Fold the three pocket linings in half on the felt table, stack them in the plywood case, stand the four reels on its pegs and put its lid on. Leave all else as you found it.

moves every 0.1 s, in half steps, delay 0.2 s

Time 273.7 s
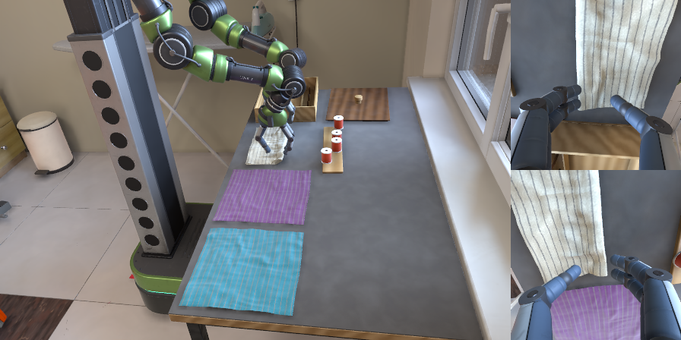C533 R501667537504600499598496479042t500470645i512529646m488529647e436577526 L505667583504600499402504520042t500530645i512471646m488471647e451578621

hold
hold
R498498501
R498498501 L498498501
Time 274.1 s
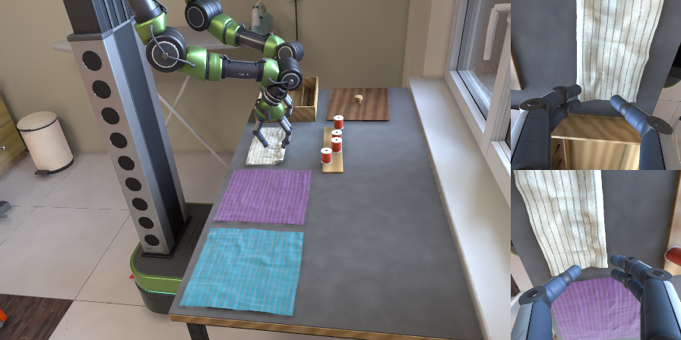C533 R500664537505600499598495480042t500470645i512529646m488529647e433577525 L504664583505600499402505520042t500530645i512471646m488471647e449578622

hold
hold
B500494500
B500484500
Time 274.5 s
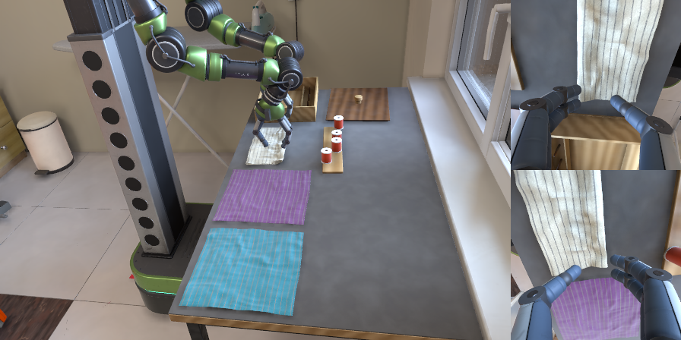C533 R500663537505600499598495480042t500470645i512529646m488529647e433577525 L504664583505600499402505520042t500530645i512471646m488471647e449578622

B500471500
L497498493502500499500 B500461500
B499451501
B499444501
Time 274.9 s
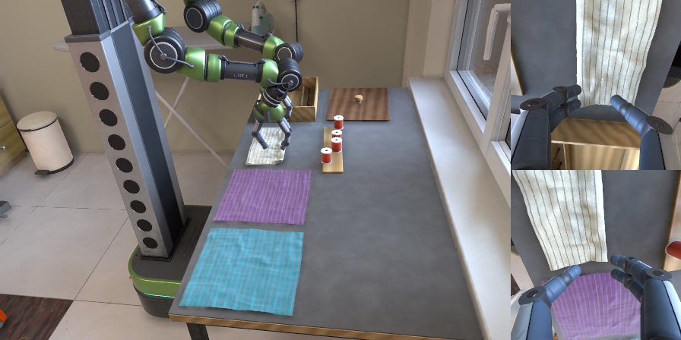C533 R498663530505600498598495480042t500470645i512529646m488529647e431577515 L503664576505600498402505520042t500530645i512471646m488471647e447578612

B499439500
B500436500
B500435500
B500437501
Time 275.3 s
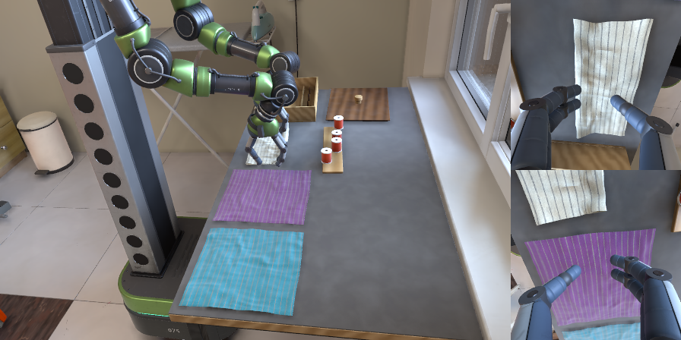C533 R492664505505600499598495480042t500470645i512529646m488529647e425577490 L497663551505600499402505520042t500530645i512471646m488471647e441578587

B499441500
B499447500
B499455500
B500464501
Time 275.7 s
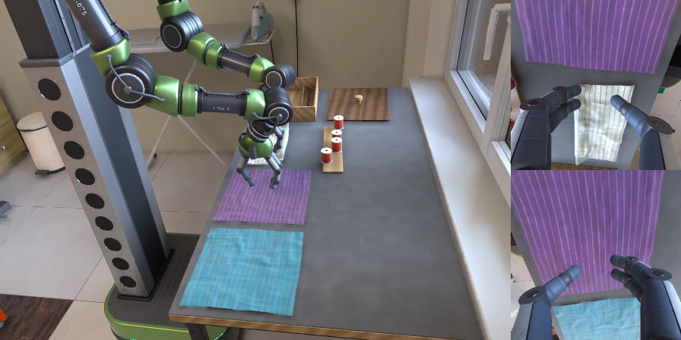C533 R487664479505600499598495480042t500470645i512529646m488529647e420577465 L491664525505600499402505520042t500530645i512471646m488471647e435578562

B500475500
B500487500
hold
hold
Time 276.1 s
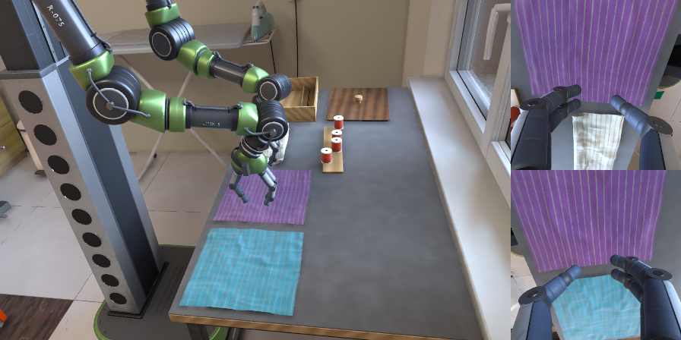C533 R484664465505600499598495480042t500470645i512529646m488529647e418577454 L488663511505600499402505520042t500530645i512471646m488471647e433578551

hold
hold
hold
hold
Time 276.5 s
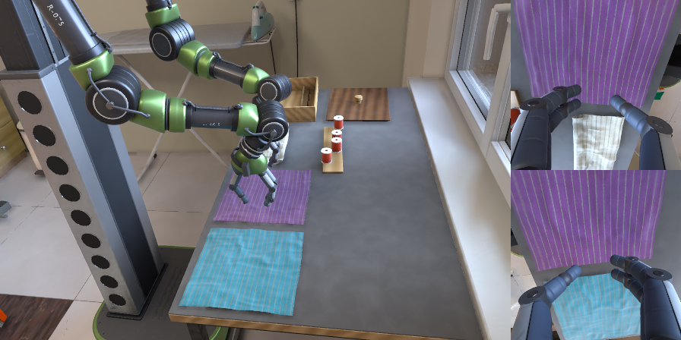C533 R484663466505600499598495480042t500470645i512529646m488529647e418577454 L488664512505600499402505520042t500530645i512471646m488471647e433578551

R501518506502500504500 L511518504502500504500
R503536516502500505500 L524536509501500506500
R505552520501500508500 L530552513501500508500
R506558517501500508500 L530558513501500508500
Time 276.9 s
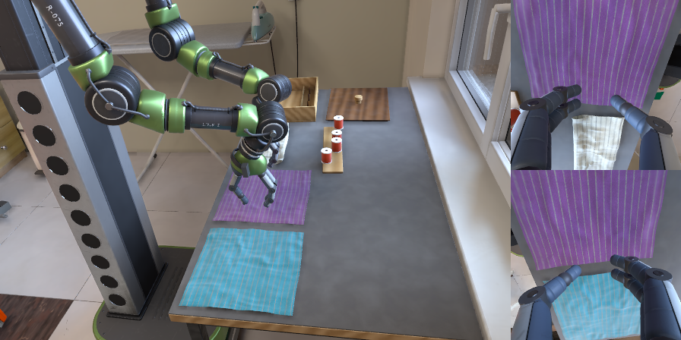C533 R484665466504600499598496480042t500470645i512529646m488529647e420577454 L489665512504600499402504520042t500530645i512471646m488471647e436578550

R503556512 L519556509
R499548507 L511546506
R497530503 L502530504
hold
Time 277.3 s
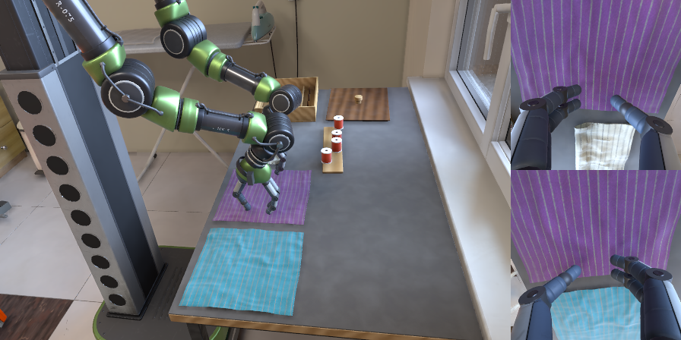C533 R485674468500600500598500480042t500470645i512529646m488529647e429574456 L494674514500600500402500520042t500530645i512471646m488471647e445575545

R498504501
hold
hold
Rt500500501i500501501
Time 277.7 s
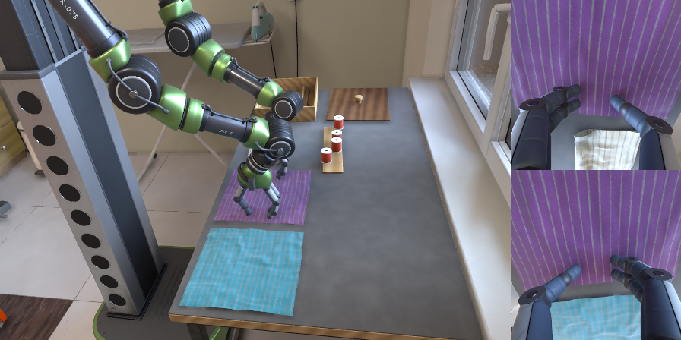C533 R485676469500600500598500480042t500470645i512529646m488529646e430573456 L494676514500600500402500520042t500530645i512471646m488471646e446574545

Rt500503501i500497501m500496501 L498504501t500496500i500504500m500504500
Rt500504500i500496500m500496500
R498506501t500505500i500495500m500495500 Li500504500m500504500
Rt500506500i500495500m500494500 Lt500495500i500505500m500505500
Rt500502500i500495500
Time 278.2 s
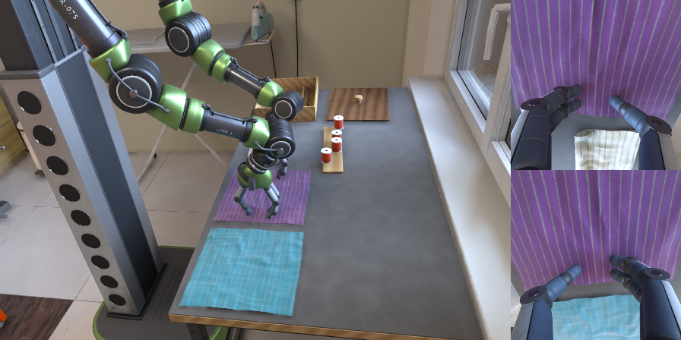C533 R485676469500600500598500480039t500471646i512527647m488527647e431573456 L494676514500600500402500520038t500528645i512473646m488473646e447574545

Rt500500499i500495500m500495500 Lt500495500i500505500m500505500
Ri500495500m500494500 Lt500495500i500505500m500505500
Ri500495500 Lt500495500i500505500
Ri500495500m500495500 Lt500501500i500505500m500505500
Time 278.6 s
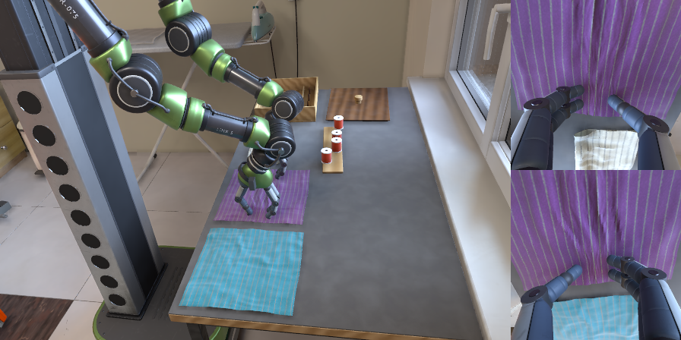C533 R485676469500600500598500480035t500471645i512523647m488524647e431573456 L494676514500600500402500520032t500525646i512476647m488476646e447574545

R492506501t500499501i500495500m500495500 Lt500501500i500505500m500505500
Ri500495500m500495500 Li500505500m500505500
Ri500495500m500494500 Li500505500m500505500
Ri500494500m500494500 Li500505500m500505500
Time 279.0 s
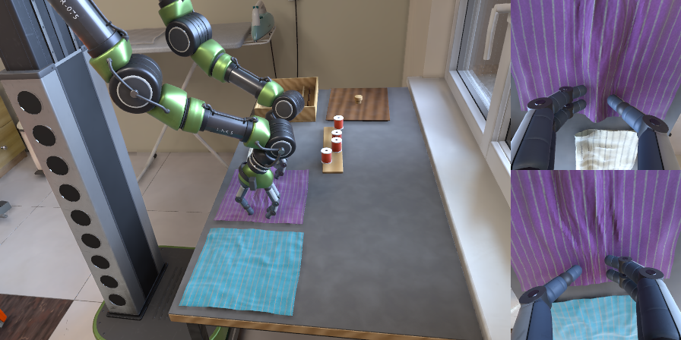C533 R486676469501600500598499480032t500471645i512520647m488521647e431573456 L494676514500600500402500520029t500526646i512480647m488480647e447574545

Ri500494500m500494500 Li500505500m500505500
Ri500494500m500494500 Li500505500m500505500
Ri500494500m500494500 Li500505500m500505500
R489506500501500502500i500494500m500494500 Li500506500m500506500
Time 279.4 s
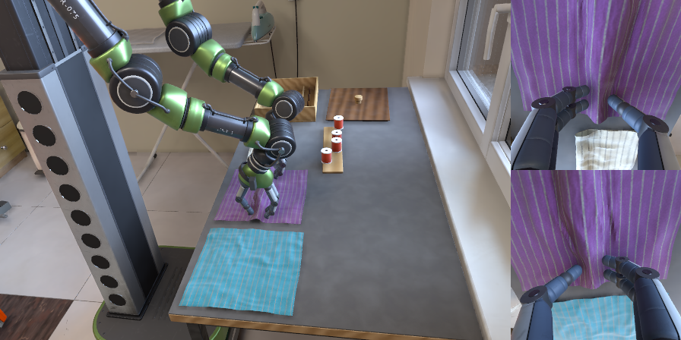C533 R486676469501600500598499480028t500471646i512516647m488517647e431573456 L494676514500600500402500520026t500526646i512483647m488484647e447574545

Ri500493499m500493499 L495506502i500506500
Ri500493499m500493499 Li500506500m500506500
Ri500493499m500493499 Li500506500m500506500
Ri500494500 Li500506500m500506500
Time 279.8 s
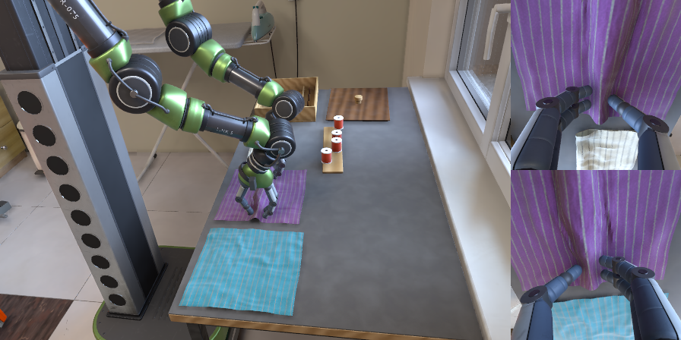C533 R486676469501600500598499480023t500472645i512511647m488512647e430573456 L494676514500600500402500520022t500526646i512488647m488488647e447574545

R494506501i500495500m500495500 Li500507500m500501500
Ri500495500m500495500 Li500507499m500500499
Ri500500499m500495500 Lt500496499i500504498m500504498
Ri500501500m500495500 Lt500488496i500510495m500510496
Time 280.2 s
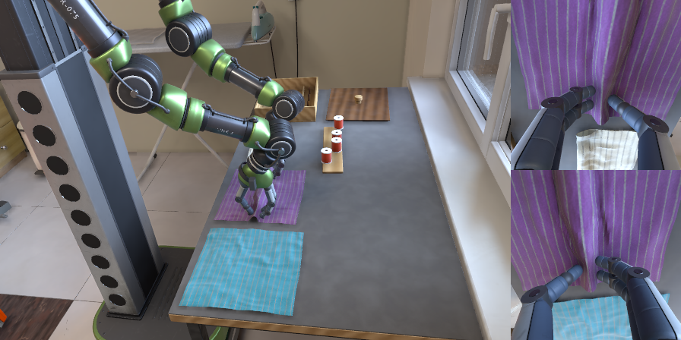C533 R486676469501600500598500480018t500472645i512507647m488506647e431573456 L495676514501600500402501520018t500526646i512492647m488490647e447574545

Rt500501500i500499500m500497500 Lt500481493i500514493m500516494
Rt500508498i500493498m500495497 Lt500480492i500514493m500515493
Rt500516495i500487494m500489494 Li500511495m500511495
Rt500522492i500483492m500485492 Lm500510496
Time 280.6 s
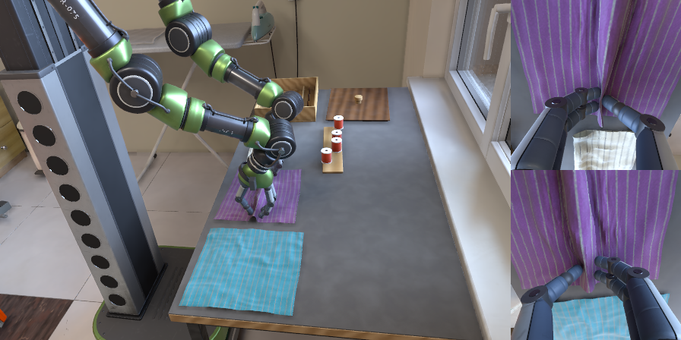C533 R485676469500600500598500480014t500473645i512505646m488503646e431573456 L494677514500600500402500520000t500515642i512501643m488500643e447574545

Lt500488496
Rm500490496
Ri500490496 Li500509496
Rt500513496 Lt500487495i500510496m500510495
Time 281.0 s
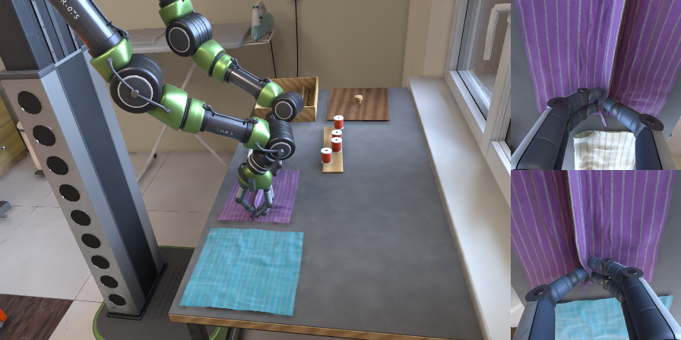C533 R485677469500600500598500480000t500483642i512497643m488496643e431573456 L494677514500600500402500520000t500514642i512502643m488501644e447574545

Lm500511495
Rt500514495i500490495m500491495
Ri500489495m500490495 Lt500486495i500510495
R497498499t500515494i500489494 L498498501t500486494
R496484500 L496486502i500511494m500511494
R496470502499500498500i500489494m500489494 L495472502501500497500t500485494m500512494
R495458504 L493460503500500496500
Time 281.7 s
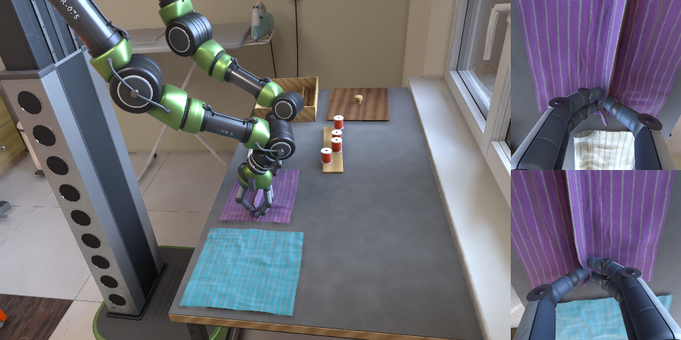C533 R485677469500600500598500480000t500483643i512496644m488495644e430573456 L494676514500600500402500520000t500515643i512502644m488501644e446575545

R495454504498500496500 L491456504
R495466504 L495466502
L496480502
hold
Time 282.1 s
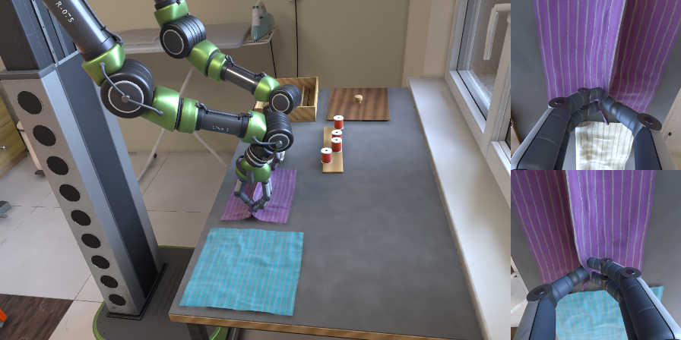C533 R484670469501600500598499480000t500483643i512496644m488495644e424576455 L493670514502600500402502520000t500514643i512502644m488501645e441577548

hold
hold
hold
R490482502500498496500 L490484502498500495500
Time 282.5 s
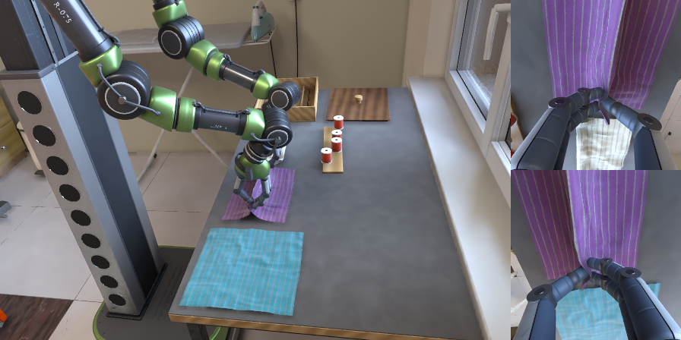C533 R485669470502600499598498480000t500483643i512496644m488495644e424576455 L493670514502600500402502520000t500514643i512502644m488501645e440577548

R480466505498498490500 L478466505498500490500
R460442509497498484500 L457442511496500482500
R439426514496500477500 L436424513495498478500
R412418520495500474500 L411418520493500475500
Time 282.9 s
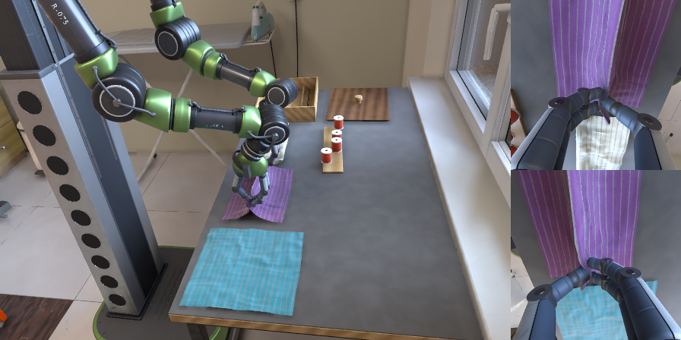C533 R482665470506600499598494481000t500483643i512496644m488495644e417578455 L491666515506600499402506520000t500514643i512502644m488501645e434578551

R396420523494500472500 L396420523492500473500
R400440521496500476500 L401440523494500476500
R421466516496500482500 L422466517496500482500
R472506506499500494500 L473506508499500492500
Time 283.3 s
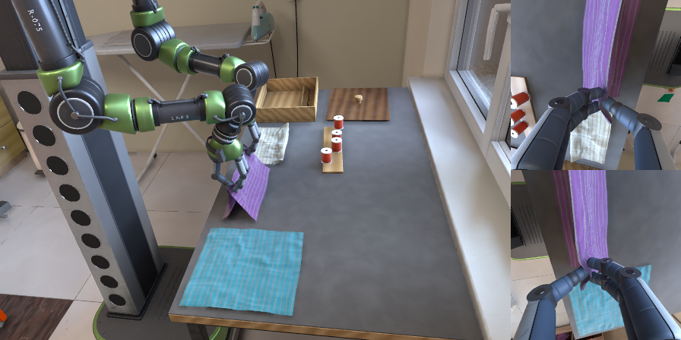C533 R468653473520598496596480481000t500483643i512496644m488495644e392580450 L476653517520598496404520519000t500514643i512502644m488501644e412580564

R520540495502500504500 L520540495502500504500
R556562488503500512500 L554562489503500512500
R570570484503500516500 L571570483503500516500
R574568484504500518500 L574568484504500518500
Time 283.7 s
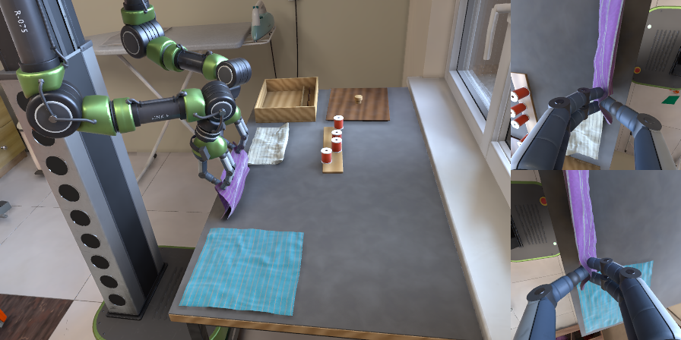C533 R467657473521598496596479481000t500483643i512496644m488495644e392580450 L475657518521598496404522519000t500514643i512502644m488501644e412579564

R571562483503500516500 L572562485504500518500
R570556484503500516500 L570556486503500516500
R568550485505500515500 L568550485503500516500
R561542486504500514500 L561542486504500514500
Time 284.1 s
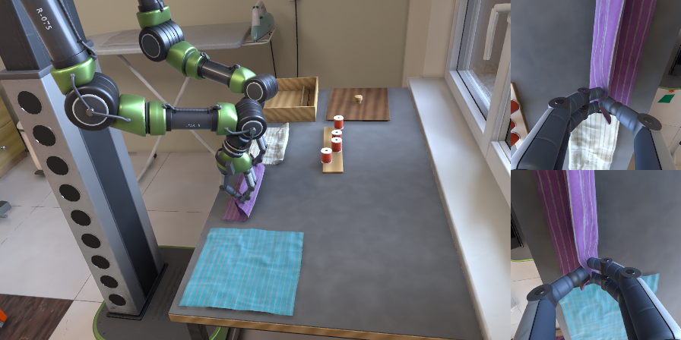C533 R479667471511599498598489481000t500483643i512496644m488495644e411579454 L487668515511599498403512519000t500514643i512502644m488501645e428579554

R552534488503500512500 L552534488503500512500
R532522492 L532522494
L516510497
R502502499
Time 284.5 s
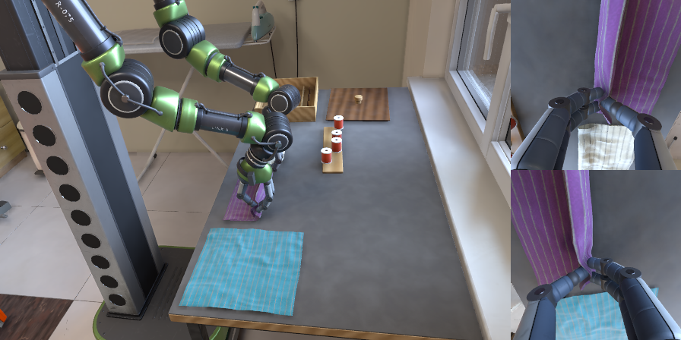C533 R488674469504600500598496481000t500483643i512496644m488495644e429574456 L496674514504600499402504519000t500514643i512502644m488501645e444576546

hold
hold
hold
hold
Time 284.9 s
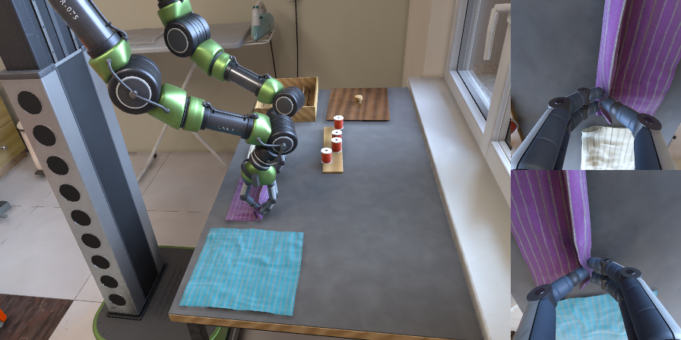C533 R488674469504600500598496481000t500483643i512496644m488495644e430574456 L497674514504600499402504519000t500514643i512502644m488501645e445575545

hold
R500498500
hold
hold
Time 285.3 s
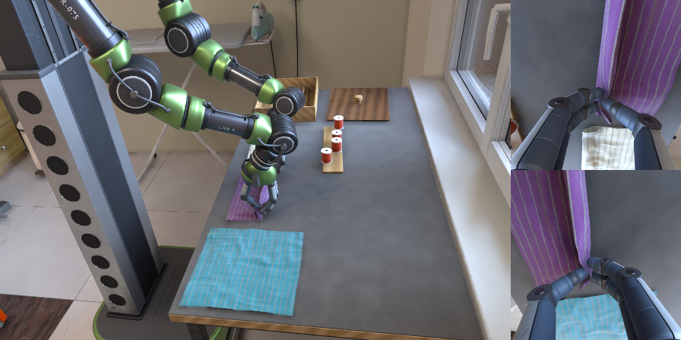C533 R489674469504600500598496481000t500483643i512496644m488495644e430573456 L497674514504600499402504519000t500514643i512502644m488501645e445575545

R498500501
hold
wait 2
R498498501
hold
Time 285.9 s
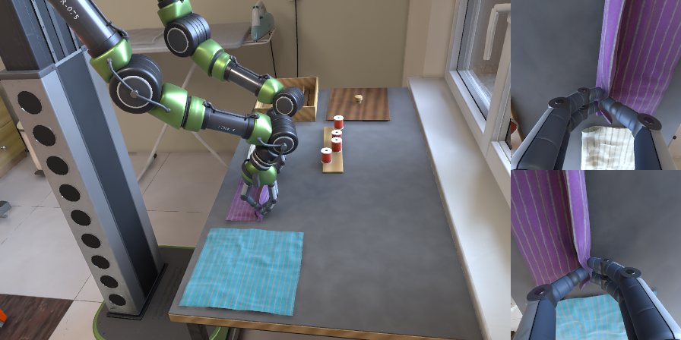C533 R489674469504600500598496481000t500483643i512496644m488495644e430573456 L497674514504600499402504519000t500514643i512502644m488501645e445575545

Rt500510496i500496497m500497497 Lt500490496i500504497m500505497
Rt500499500i500514501m500515502 Lt500503500i500487502m500488501
Rt500489502i500524502m500528503 Lt500514502i500479502m500475502
Rt500486503i500530503 Lt500517503i500472503m500476502
Ri500524502m500524502 Li500477501m500477501
Lm500488500
Ri500506500 Lt500502500i500494500
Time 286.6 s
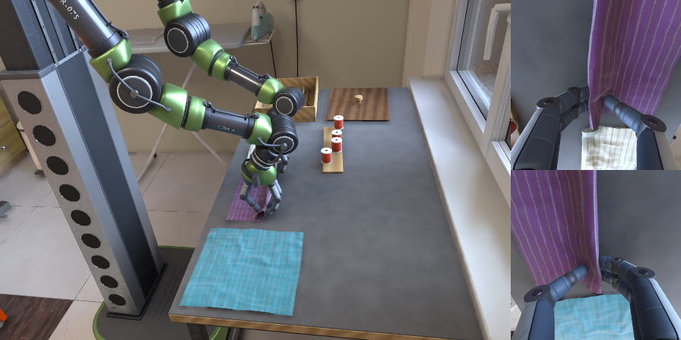C533 R489674469504600500598496481022t500476644i512515646m488516646e430573456 L497674514504600499402504519023t500524644i512485646m488483646e445575545

hold
L498498501
hold
R498496501 L498496501
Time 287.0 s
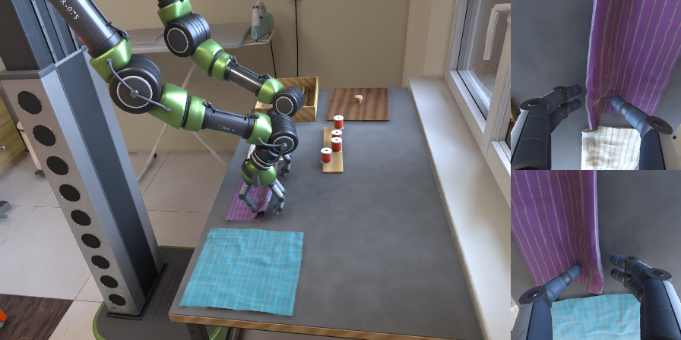C533 R489674469504600500598496481042t500470645i512529647m488529647e430573456 L497674514504600499402504519042t500530645i512471647m488471646e445575545

hold
R498492501 L498494501
R498490501 L498490501
R499484498 L500484500
R499478498 L500476500
R497466497 L499464503
